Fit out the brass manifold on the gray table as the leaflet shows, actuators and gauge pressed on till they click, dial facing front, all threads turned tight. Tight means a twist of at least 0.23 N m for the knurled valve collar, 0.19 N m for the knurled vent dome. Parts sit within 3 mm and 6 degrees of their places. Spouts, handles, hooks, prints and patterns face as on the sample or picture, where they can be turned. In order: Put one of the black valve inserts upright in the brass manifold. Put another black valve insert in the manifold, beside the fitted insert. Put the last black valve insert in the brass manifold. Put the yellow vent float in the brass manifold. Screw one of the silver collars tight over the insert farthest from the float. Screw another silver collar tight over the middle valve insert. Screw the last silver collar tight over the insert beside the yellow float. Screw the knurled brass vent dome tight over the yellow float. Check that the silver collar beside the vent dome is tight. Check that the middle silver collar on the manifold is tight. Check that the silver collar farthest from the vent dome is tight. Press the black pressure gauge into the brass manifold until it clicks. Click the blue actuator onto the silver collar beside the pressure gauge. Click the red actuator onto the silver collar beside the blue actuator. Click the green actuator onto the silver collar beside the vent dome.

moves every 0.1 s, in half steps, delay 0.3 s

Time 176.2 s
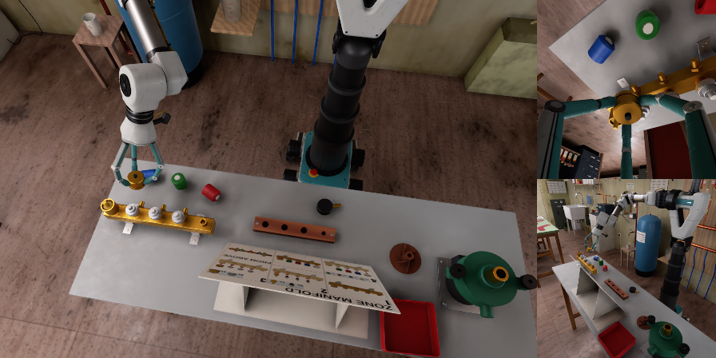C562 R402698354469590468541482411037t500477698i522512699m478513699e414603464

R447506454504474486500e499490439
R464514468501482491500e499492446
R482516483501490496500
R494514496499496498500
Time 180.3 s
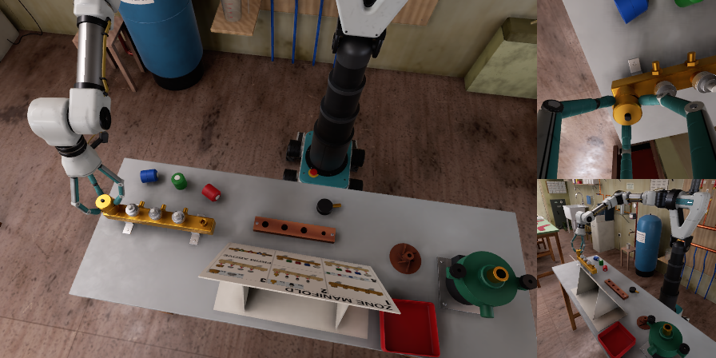C562 R384705341496598479560485421043t500474698i524515699m474515699e415601438

R504494501516460499500
R503494503506424500500t500500501
R503496503503396501500e507504483
R503498503501386502500
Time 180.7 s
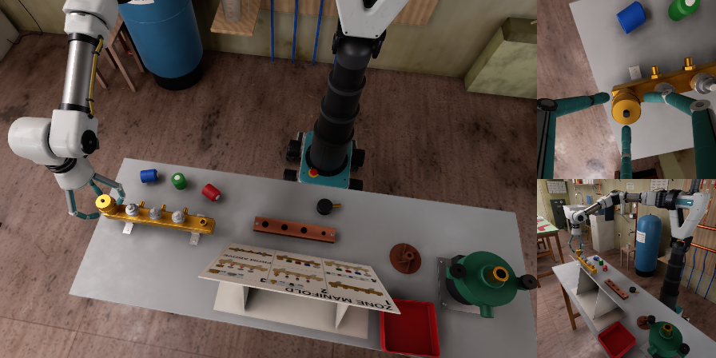C562 R384705340500600497560498420059t500464699i531518699m468518699e419600423

R503496501501382502500
R503496503500382500500
R503496503500384500500e503508491
R503498503500384500500
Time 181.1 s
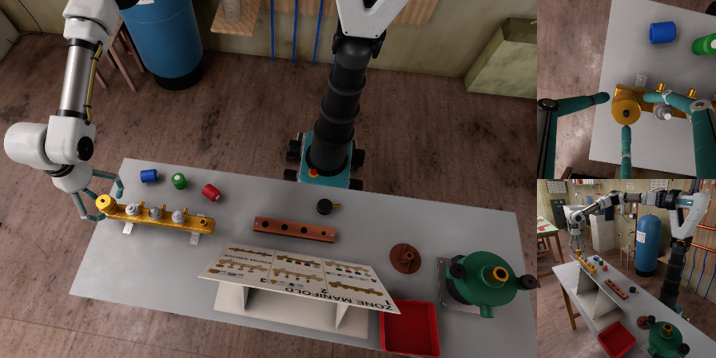C562 R384705340500600500592500461059t500464700i531518699m468518699e420600420

R504496501498382501500
R505496503498382501500t500503500i498499500m502499500
R503496503498382501500t500506500i496497500m504498500e501508496
R503496503500390500500
